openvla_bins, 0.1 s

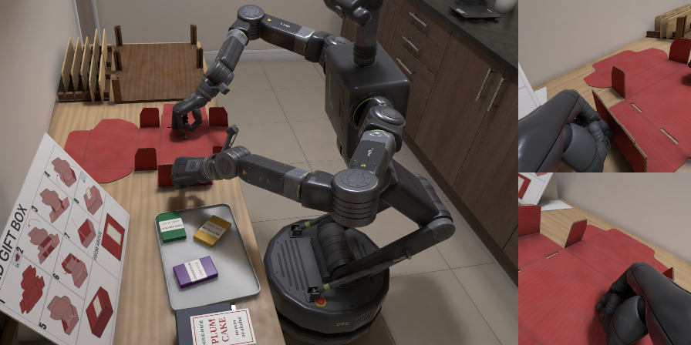R -235 -115 1437, -11 94 32, -91 3 -42, 0, tips 21 44 80, 17 47 124, 6 44 74, -10 40 66, -22 39 60. L -199 17 1245, -21 41 89, 96 24 12, 0, tips 21 -44 80, 17 -49 125, 6 -44 74, -10 -40 66, -22 -39 60. Base. Camera 853, 7 -77 -63

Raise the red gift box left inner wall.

128 128 128 128 128 128 0 128 128 128 128 128 128 128 128 128 128 128 128 128 128 128 128 132 130 129 128 128 0 128 128 128 128 128 128 128 128 128 128 128 128 128 128 128 128 128 128
